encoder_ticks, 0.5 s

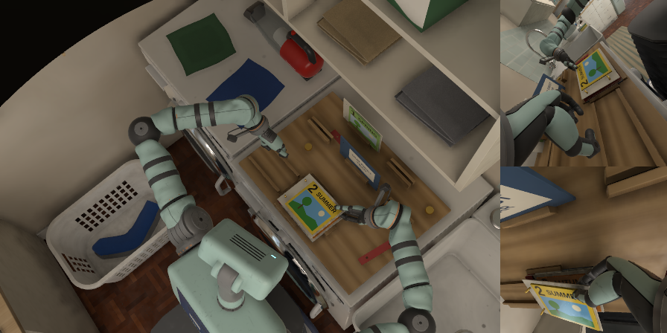R joints 90 41 -71 85 -76 80 -88, 476 69 917, -49 86 -15, 1 -17 -99, 0, tips 13 32 104, 17 44 106, 4 45 105. L joints 56 103 -42 114 148 -67 -31, 442 325 945, 0 -1 -100, -34 94 0, 18, tips 14 -18 91, 14 -60 92, 5 -37 62. Torso joints 168. Base. Camera 144 -268 2485, 13 36 -92, 78 -61 -13
3067,2513,1236,3012,1180,2962,1048,0,13,32,104,17,44,106,4,45,105,2690,3224,1565,3350,3731,1282,1696,18,14,-18,91,14,-60,92,5,-37,62,168,0,0,2048

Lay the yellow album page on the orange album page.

3181,2500,1153,3039,1079,2995,1155,0,13,31,104,17,46,106,4,47,105,2690,3224,1565,3350,3731,1282,1696,18,14,-18,91,14,-60,92,6,-36,62,168,0,0,2048
